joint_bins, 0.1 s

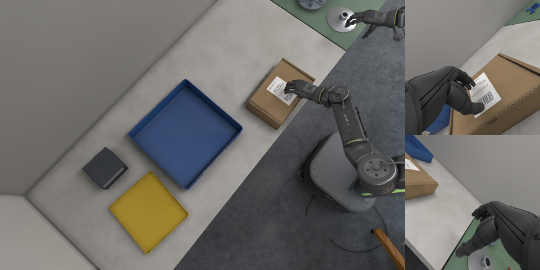R joints 43 50 -73 109 10 -49 68, 531 -149 1002, 23 11 -97, 95 19 24, 75, tips 13 -5 105, 18 83 105, 3 83 105, -11 83 102, -24 83 88. L joints 48 47 -82 96 4 -51 83, 568 206 956, 23 2 -97, -97 -3 -24, 40, tips 13 -13 105, 17 -66 105, 4 -66 105, -10 -66 102, -23 -68 91. Torso joints 908. Base. Camera 560 801 1986, 16 -21 -96, -77 -64 1

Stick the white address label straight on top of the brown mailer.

128 128 128 128 128 128 128 236 128 128 128 128 128 128 128 128 128 128 128 128 128 128 128 130 123 127 117 141 132 120 126 128 128 128 128 128 128 128 128 128 128 128 128 128 128 128 128 128 128 128
